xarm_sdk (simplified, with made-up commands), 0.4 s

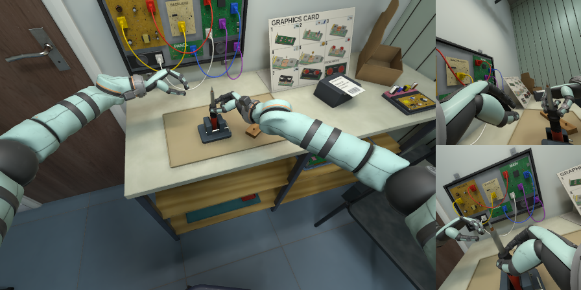R 659 69 122, 2 91 -41, 100 -2 0, 7, tips 13 25 104, 13 54 105, 6 37 61. L 700 166 152, 0 -82 -57, -77 36 -52, 7, tips 13 -30 105, 18 -49 106, 4 -49 106. Camera 215 9 514, 60 7 -79, 9 -100 -2
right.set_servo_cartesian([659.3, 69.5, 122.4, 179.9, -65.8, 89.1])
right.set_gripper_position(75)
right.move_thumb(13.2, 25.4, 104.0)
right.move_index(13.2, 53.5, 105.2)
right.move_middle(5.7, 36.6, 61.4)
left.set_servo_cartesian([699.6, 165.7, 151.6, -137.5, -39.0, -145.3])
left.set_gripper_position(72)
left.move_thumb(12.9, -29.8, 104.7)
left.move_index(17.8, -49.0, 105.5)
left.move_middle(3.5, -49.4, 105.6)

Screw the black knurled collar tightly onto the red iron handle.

right.set_servo_cartesian([657.8, 70.4, 122.4, 180.2, -65.7, 85.1])
right.set_gripper_position(0)
right.move_thumb(16.2, 52.8, 91.5)
right.move_index(18.6, 24.3, 90.4)
right.move_middle(5.7, 36.6, 57.2)
left.set_servo_cartesian([699.8, 166.2, 151.4, -137.5, -39.0, -145.3])
left.set_gripper_position(70)
left.move_thumb(13.0, -29.9, 104.7)
left.move_index(17.8, -48.7, 105.8)
left.move_middle(3.5, -49.6, 105.7)
